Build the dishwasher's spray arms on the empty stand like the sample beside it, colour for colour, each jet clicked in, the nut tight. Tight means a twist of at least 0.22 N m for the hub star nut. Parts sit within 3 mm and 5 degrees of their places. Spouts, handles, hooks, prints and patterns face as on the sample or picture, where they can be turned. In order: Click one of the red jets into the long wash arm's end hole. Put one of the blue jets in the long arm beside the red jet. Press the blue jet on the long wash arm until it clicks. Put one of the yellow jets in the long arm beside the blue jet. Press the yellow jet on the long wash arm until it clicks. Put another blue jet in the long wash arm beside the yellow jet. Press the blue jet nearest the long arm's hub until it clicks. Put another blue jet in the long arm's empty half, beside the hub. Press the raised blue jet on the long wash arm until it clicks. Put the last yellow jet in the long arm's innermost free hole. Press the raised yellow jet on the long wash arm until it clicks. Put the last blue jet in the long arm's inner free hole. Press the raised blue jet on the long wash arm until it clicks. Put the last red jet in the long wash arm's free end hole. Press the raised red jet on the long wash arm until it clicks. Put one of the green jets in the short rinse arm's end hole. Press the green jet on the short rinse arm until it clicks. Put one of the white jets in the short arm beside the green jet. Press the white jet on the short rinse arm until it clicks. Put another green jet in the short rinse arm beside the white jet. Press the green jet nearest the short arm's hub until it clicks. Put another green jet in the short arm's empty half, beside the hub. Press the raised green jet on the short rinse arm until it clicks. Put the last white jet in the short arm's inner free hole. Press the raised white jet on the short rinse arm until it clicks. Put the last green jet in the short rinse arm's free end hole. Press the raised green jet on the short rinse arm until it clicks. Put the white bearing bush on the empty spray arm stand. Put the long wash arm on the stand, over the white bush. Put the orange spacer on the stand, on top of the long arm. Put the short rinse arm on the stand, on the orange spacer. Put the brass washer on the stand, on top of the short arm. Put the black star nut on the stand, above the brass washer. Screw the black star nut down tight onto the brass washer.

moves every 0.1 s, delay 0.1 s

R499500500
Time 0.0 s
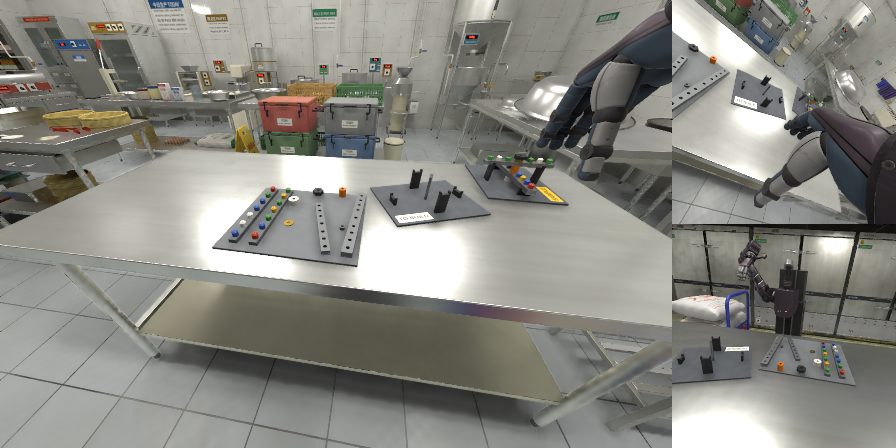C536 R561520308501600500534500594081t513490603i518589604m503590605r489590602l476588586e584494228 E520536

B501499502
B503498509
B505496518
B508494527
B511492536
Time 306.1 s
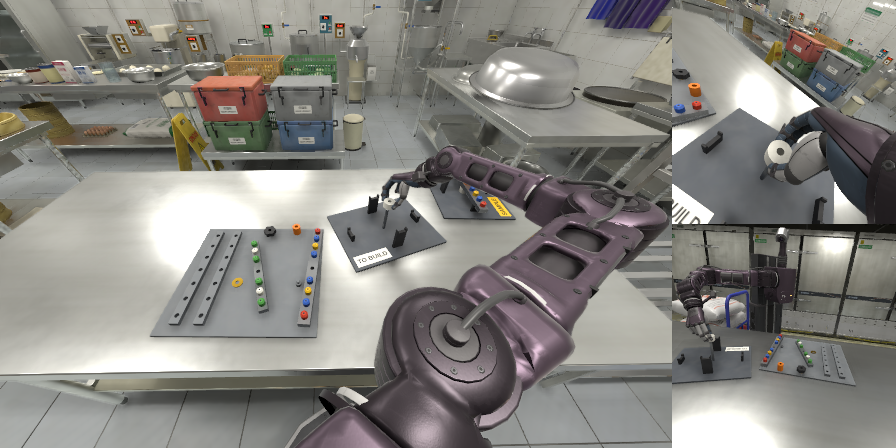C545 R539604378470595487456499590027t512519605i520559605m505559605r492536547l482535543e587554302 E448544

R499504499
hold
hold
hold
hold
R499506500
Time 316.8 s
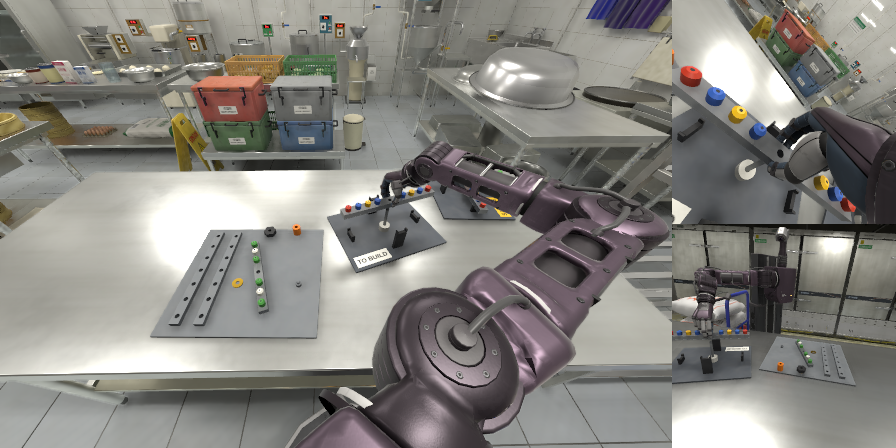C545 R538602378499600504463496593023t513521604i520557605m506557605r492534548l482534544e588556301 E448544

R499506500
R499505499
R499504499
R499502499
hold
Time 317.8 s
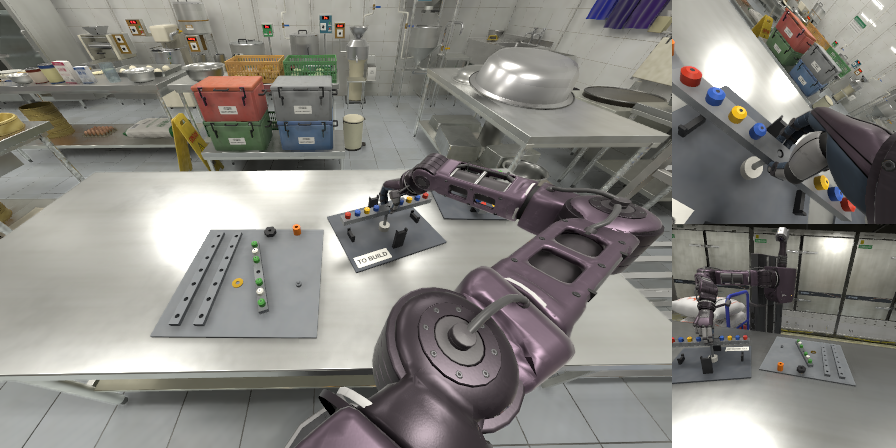C545 R538609378498600504463496593023t513521604i520557605m506557605r492534548l482534544e587556301 E448544

R499523499e496505506
R499520499
R499515499
R499510499
R499505499
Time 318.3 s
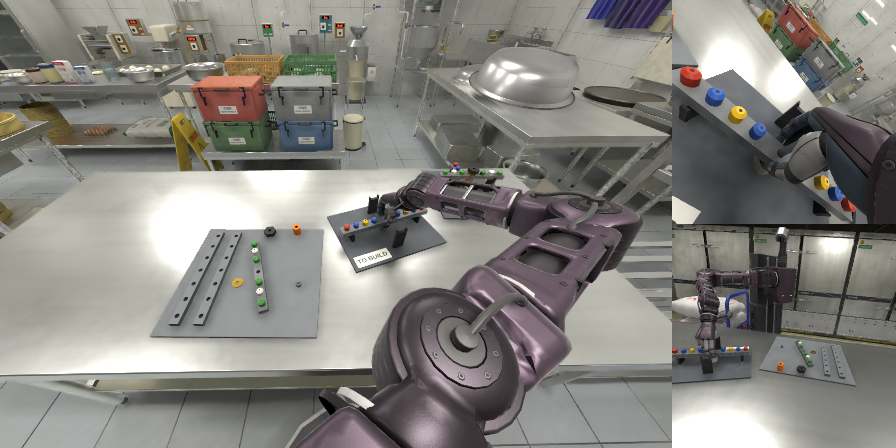C545 R538621378499600504464496593023t513521604i520557605m506557605r492534548l482534544e586558304 E448544

hold
R499499499499500500500
hold
hold
R499500499t502512497i500495499m499494498r500501499l500501499
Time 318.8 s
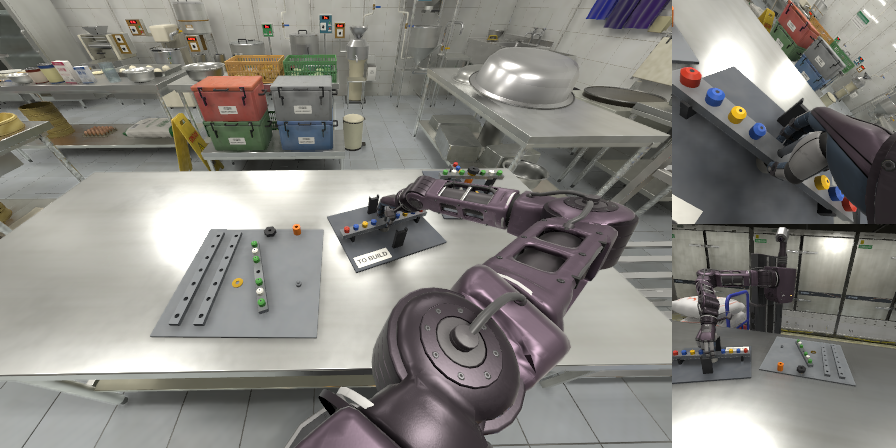C545 R538622378499600503464497593023t513521604i520557605m506557605r492534548l482534544e586558304 E448544

Rt501504499i500498499m500498499l500501500
Rt500499500i500501500m500501500r500499500l500500501
Rt500497500i500503500m500503500r500499501l500499501
Rt500495500i500505500m500505500
Rt500493500i500507500m500507500r500500503l501499502
Rt500495500i500505500m500505500l501498502
Rt500498500r500499503l501499504
R499498499r500500504l500500503
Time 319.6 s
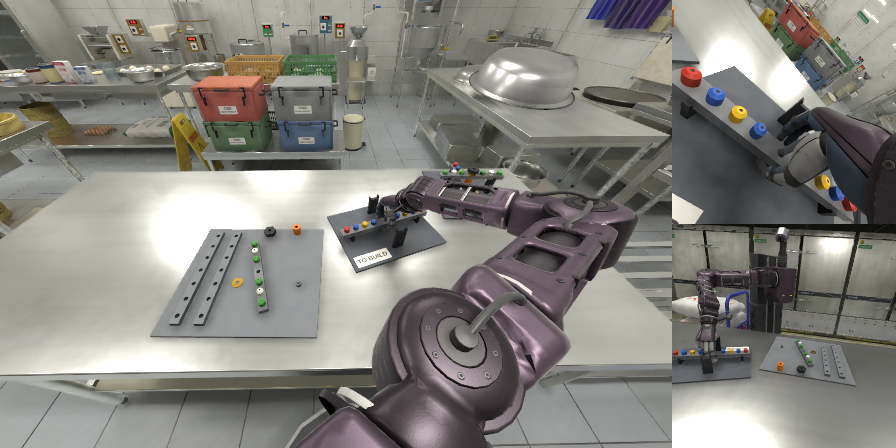C545 R538622378499600503464497593038t513514604i520564605m505565606r492534550l482533546e586558304 E448544

R499492499
R498485500r500501503l500500502
R495476500
R489472499r500500501l500500501
R472477497e494502509
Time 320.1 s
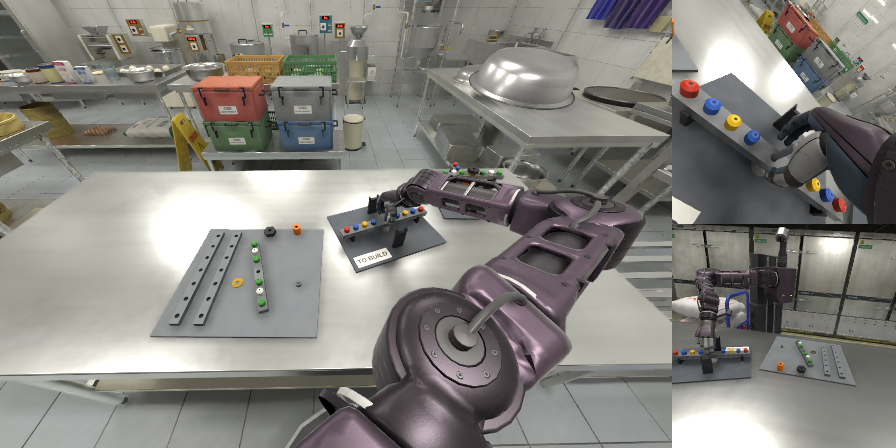C545 R537616378499600503464497593038t513514604i520565605m505565606r492534555l482532549e586557303 E448544

R456485497500501500500
R447493497
R445498497
R444500496
R444502495500501500500
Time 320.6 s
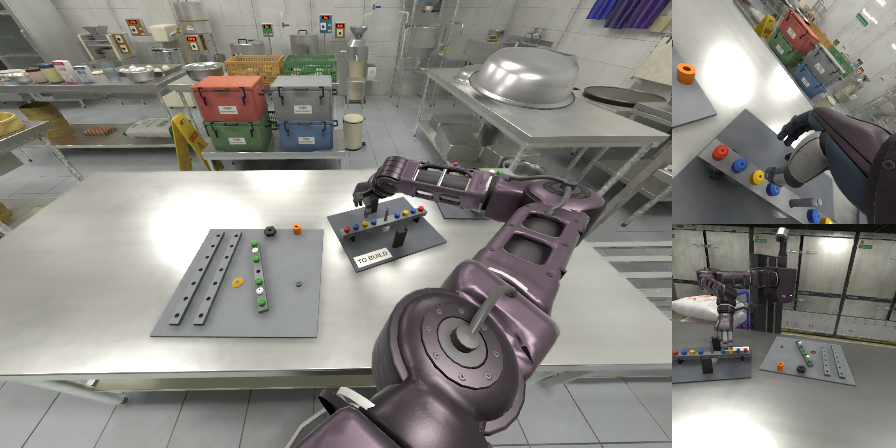C545 R516609377499600503465497594038t513514604i520565605m505565606r492534555l482533550e579556313 E448544

R445505495
R446509496
R447513497
R448517496
R452517496500501500500
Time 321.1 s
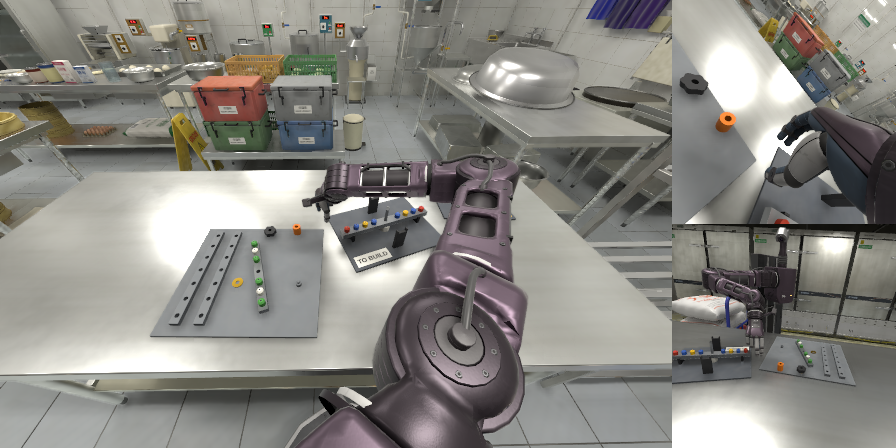C545 R487613375499600503466497594038t513514604i520565605m505565606r492534555l482533550e559555330 E448544

R459516496
R470511497e470500511
R482506498
R492502499
hold
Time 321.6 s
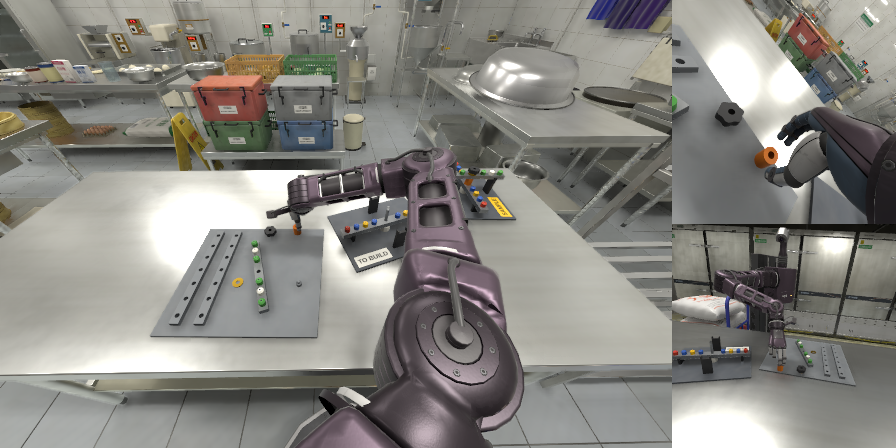C545 R469620373499600503467497594038t513514604i520565605m505565606r492534555l482533550e541556337 E448544

hold
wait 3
R501499499
hold
hold
hold
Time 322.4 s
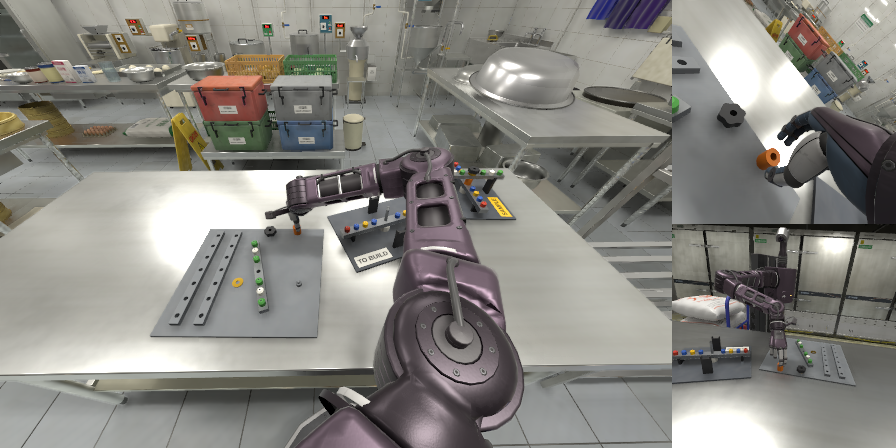C545 R468620373499600503467497594038t513514604i520565605m505565606r492534555l482533550e541556337 E448544

R500505498
R501511498
R501513498
R500511499501500500500
R499506499
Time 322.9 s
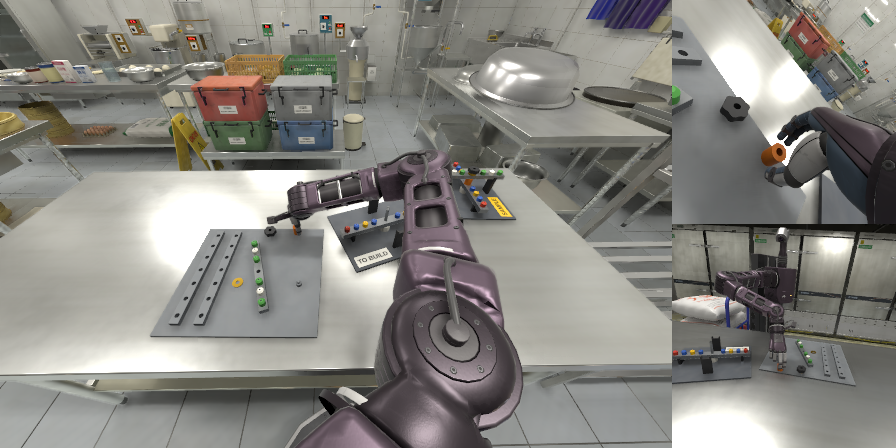C545 R469625373499600503467497594038t513514604i520565605m505565606r492534555l482533550e540558337 E448544

hold
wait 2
Rt500505500i500495500m500494500
hold
Rt500505500i500495500m500494500
Rt500504500i500495500m500494500
